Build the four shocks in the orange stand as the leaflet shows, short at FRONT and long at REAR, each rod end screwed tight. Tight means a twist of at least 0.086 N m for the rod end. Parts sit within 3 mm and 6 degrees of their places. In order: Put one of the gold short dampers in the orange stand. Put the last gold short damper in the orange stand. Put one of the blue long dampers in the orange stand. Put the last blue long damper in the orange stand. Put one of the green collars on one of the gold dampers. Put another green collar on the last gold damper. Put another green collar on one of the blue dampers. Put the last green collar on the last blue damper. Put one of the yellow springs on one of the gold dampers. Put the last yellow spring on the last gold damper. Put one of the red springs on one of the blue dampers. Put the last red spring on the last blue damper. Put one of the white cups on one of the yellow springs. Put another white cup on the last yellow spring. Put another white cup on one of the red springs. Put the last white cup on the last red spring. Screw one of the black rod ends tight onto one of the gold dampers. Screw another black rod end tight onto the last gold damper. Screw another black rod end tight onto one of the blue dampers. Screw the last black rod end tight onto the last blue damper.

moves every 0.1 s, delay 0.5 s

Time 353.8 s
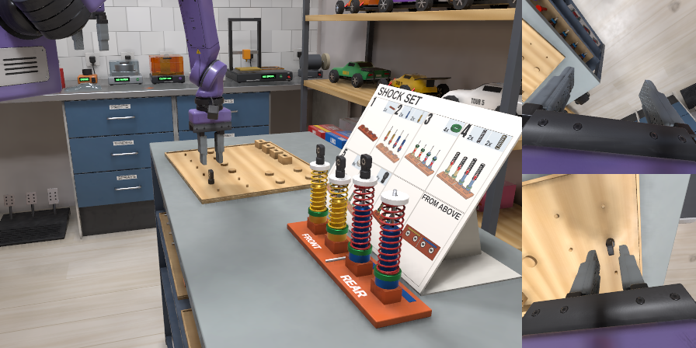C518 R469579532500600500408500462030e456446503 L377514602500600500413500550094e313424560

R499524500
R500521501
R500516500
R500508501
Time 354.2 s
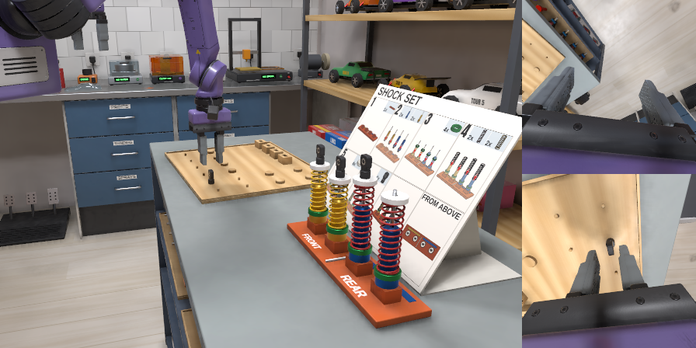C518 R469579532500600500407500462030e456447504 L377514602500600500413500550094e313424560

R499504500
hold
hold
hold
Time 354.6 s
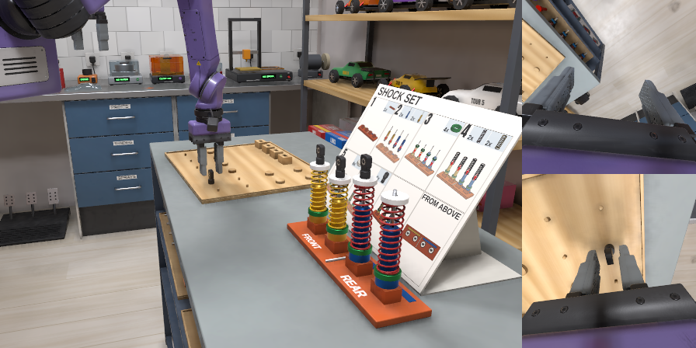C518 R469587532500600500408500462030e458453508 L377514602500600500413500550094e313424560

R500500499500500500470
hold
hold
hold
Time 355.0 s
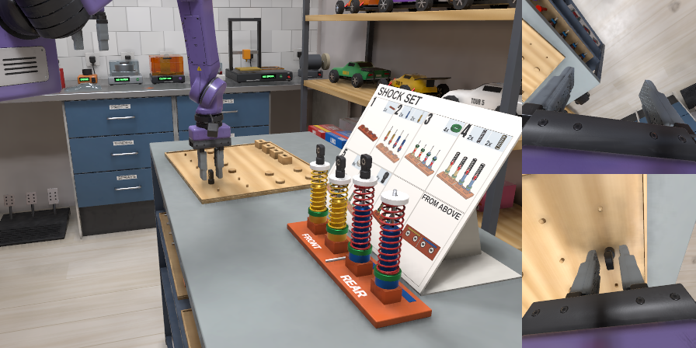C518 R469589532500600500408500462030e458454508 L377514602500600500413500550094e313424560

hold
hold
hold
hold
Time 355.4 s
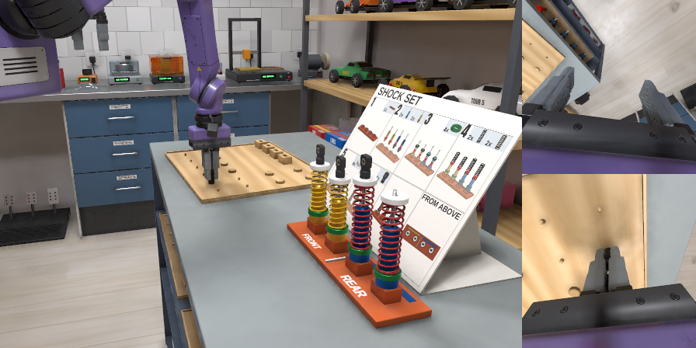C518 R469589532500600500408500462008e458454508 L377514602500600500413500550094e313424560

R500491500
R500481500
R500468500
R500459500
R500448500
R501440498
R508439489500499501500
R517445477499497501500
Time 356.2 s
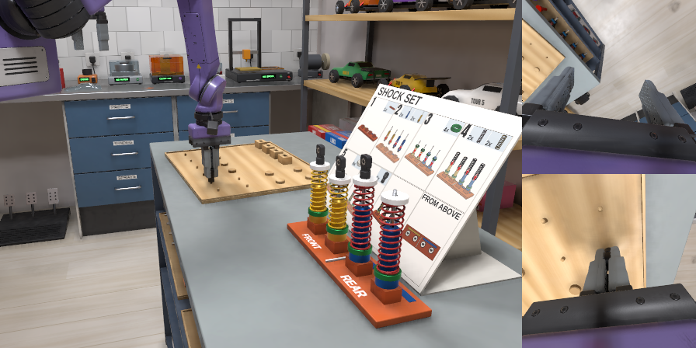C518 R469585532500600500408500462008e457449506 L377514603500600500413500550094e313424560

R528459464499496501500
R536473454499495500500
R540483448499495500500
R542487446500495500500
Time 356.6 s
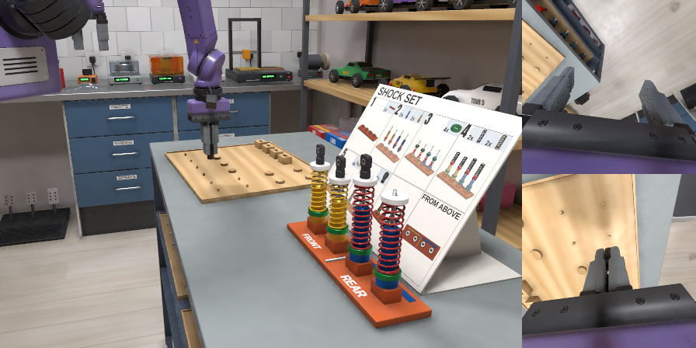C518 R469567531501600500407501462008e453435494 L377514603500600500413500550094e313424560

R541488445499495500500
R540488444499494499500
R539487443499494499500e499499463
R539487443499494500500e495497473
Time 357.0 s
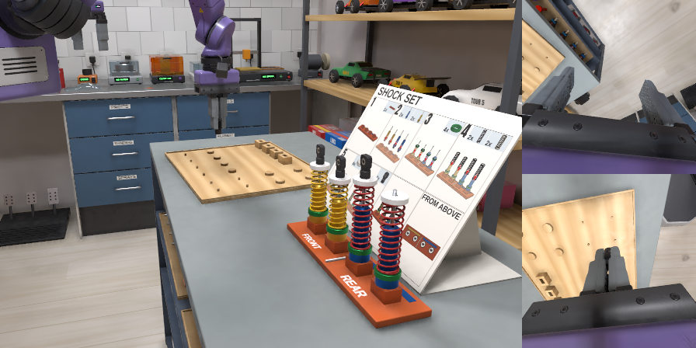C518 R479553519500600500409500458008e455428476 L377514602500600500413500550094e313424560

R539487443499495500500e493496485
R539487443499495500500e493496494
R539486442499494499500e495496498
R538485442500494499500e498499498
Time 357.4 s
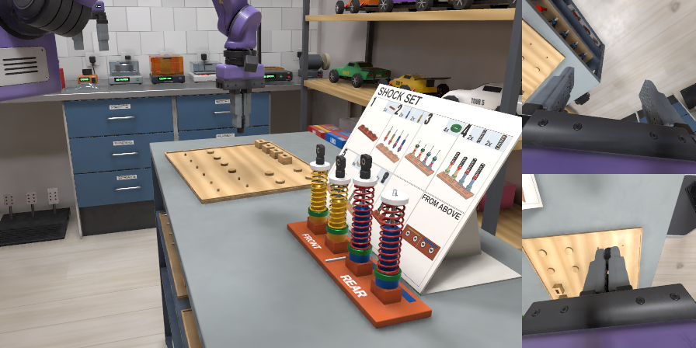C518 R493548501500600500412500452008e458428459 L377514602500600500413500550094e313424560

R536485441500494499500e502501496
R535486441500494500500e505504494
R533486441499494500500e508506492
R533486441499494500500e509509491
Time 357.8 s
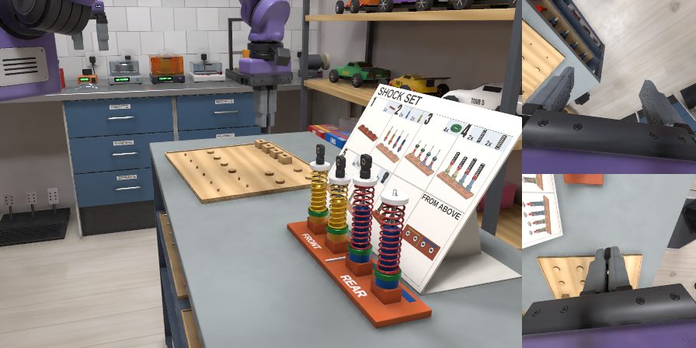C518 R506544481499600500415500447008e456427454 L377514602500600500413500550094e313425560

R532486440499494499500e511511492
R531486439500495499500e514513495
R529486439500495499500e517515498
R528486439499494500500e520518499
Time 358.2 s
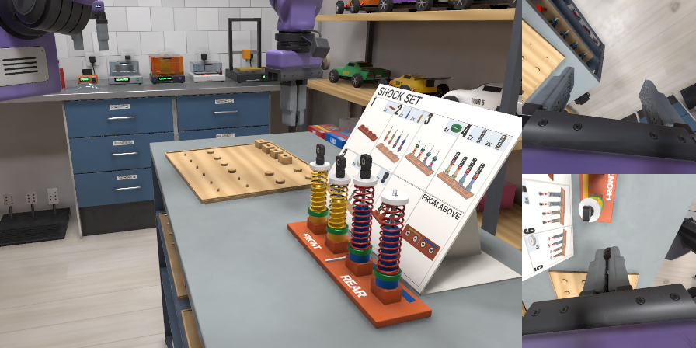C518 R519539461500600501420500440008e457428452 L377514602500600500413500550094e313424560

R528485439499494500500e522522498
R528485438499494499500e524527495
R527486438500494499500e525532491
R525491440500494499500e525538487
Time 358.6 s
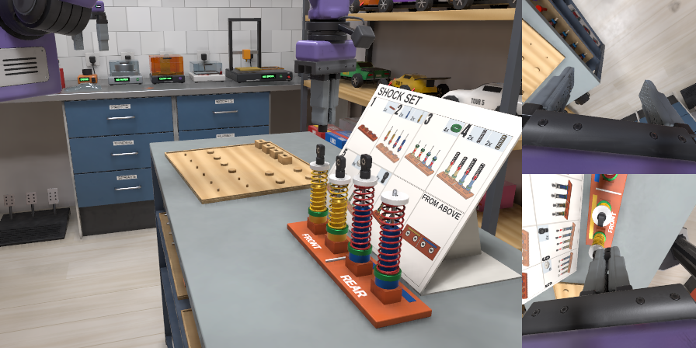C518 R530534440500600501424500435008e462432449 L377514602500600500413500550094e313424560

R520507450500495499500e523540485
R515526463
R509536480499498499500
R504534491
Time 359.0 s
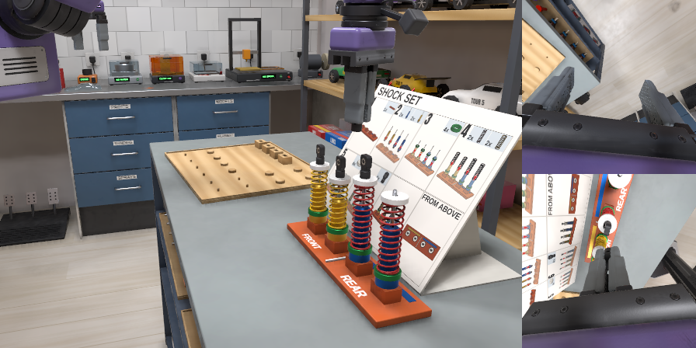C518 R539529419500600500429500430008e470441448 L377514602500600500413500550094e313425560

R500522498
R499510501
hold
hold
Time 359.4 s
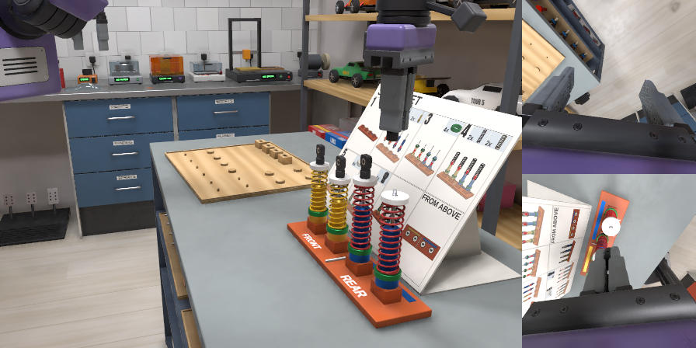C518 R546532403500600501433500426008e477455442 L377514602500600500413500550094e313425560

hold
R500507500
R499513500
R499516499
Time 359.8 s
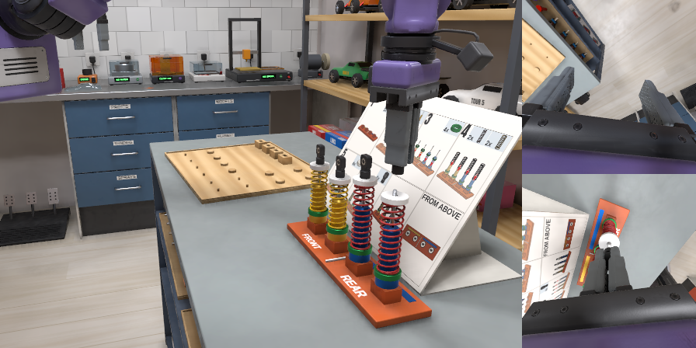C518 R547539401500600500433500425008e478457441 L377514602500600500413500550094e313424560

R499514499
R500510500
R500507500
R500505500
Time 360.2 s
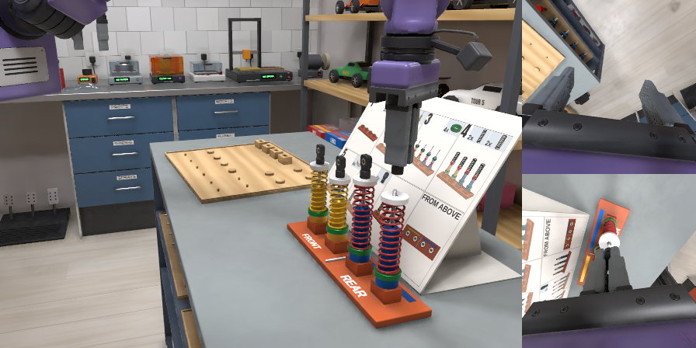C518 R547540401500600500433500426008e478458441 L377514602500600500413500550094e313425560

R500505500
hold
hold
hold
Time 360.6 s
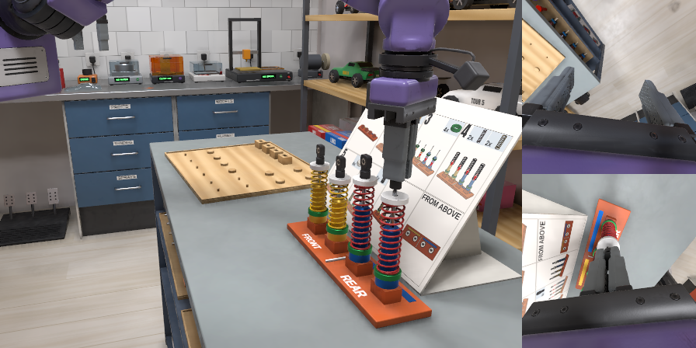C518 R547545401500600500433500426008e478460440 L377514602500600500413500550094e313424560

R499501500500525500500
R499502500500550500500
R499502500500569500500
R500502500501574501500
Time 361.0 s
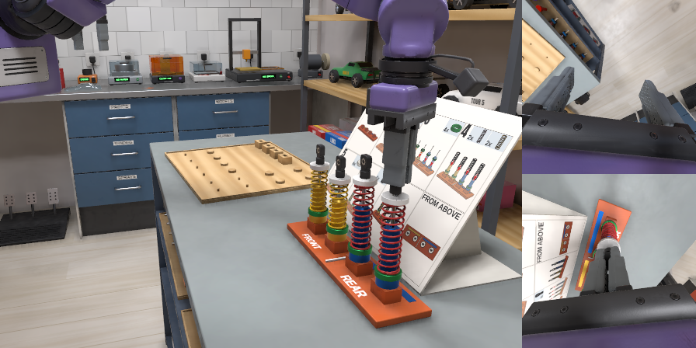C518 R547546401500600500433500426008e479461440 L377514602500600500413500550094e313424560

R500502500501576501500e504507510
R500502500501576501500
R499502500500576500500
R499502500500576500500
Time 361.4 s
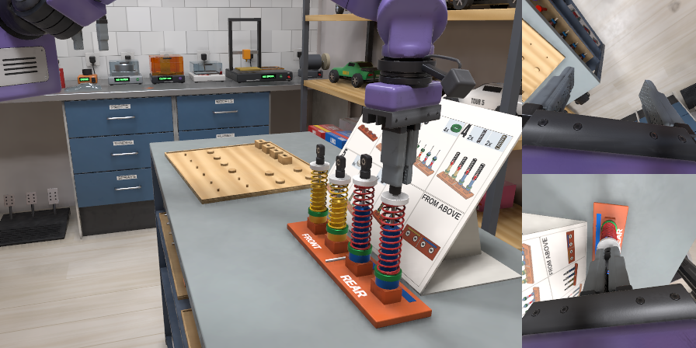C518 R546546401501600499407500462008e479461442 L377514602500600500413500550094e313424560

R499502500500576500500
R500502500501576500500
R500502500501575501500e503507506
R500502500501576501500
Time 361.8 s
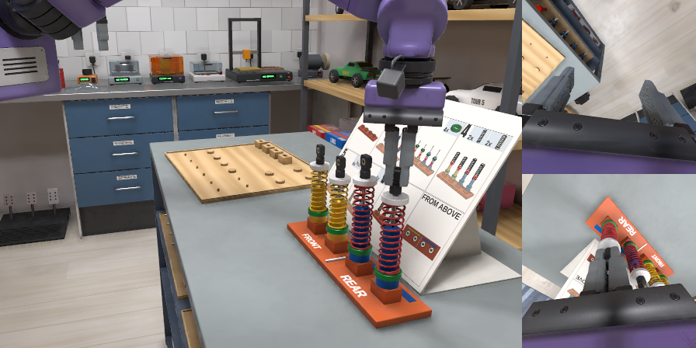C518 R546546401500600500413500549008e481463445 L377514602500600500413500550094e313424560

R500501500500576500500
R500501500500573500500
R500501500500559500500
R500501500501543500500
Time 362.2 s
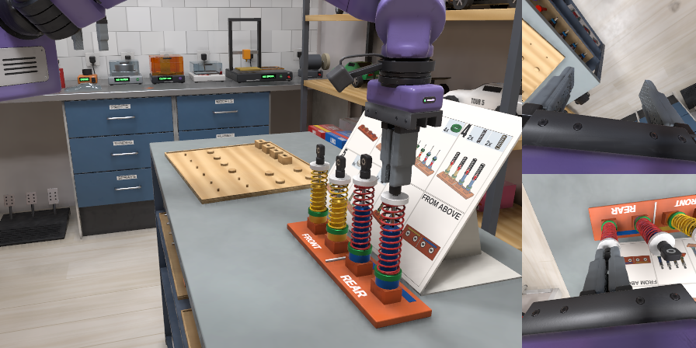C518 R546546401500600500484500599008e482464447 L377514602500600500413500550094e313424560

R500501500500531500500
R500501500500526500500e502504504
R500501500500525500500
R500501500500524500500
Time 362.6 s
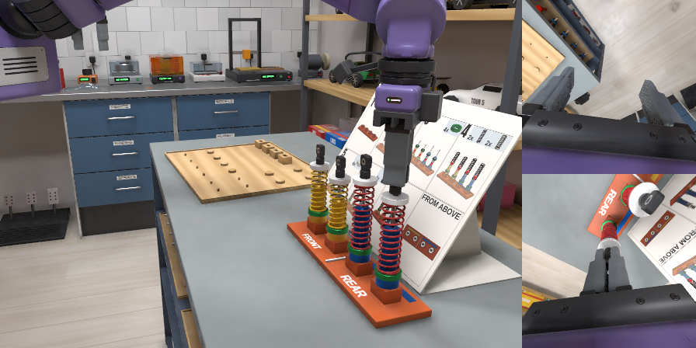C518 R546546401500600500563500578008e482465449 L377514603500600500413500550094e313424560

R500501500500519500500
R500501500500512500500
R500501500500507500500
R500501500500504500500
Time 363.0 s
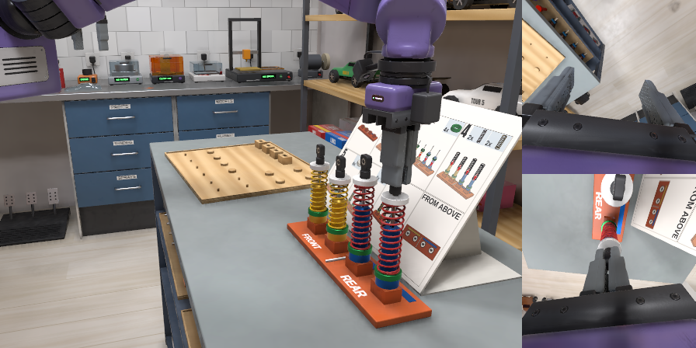C518 R546546401500600500586500552008e483466450 L377514602500600500413500550094e313424560

R500501500500504500500
R500501500500504500500
hold
hold
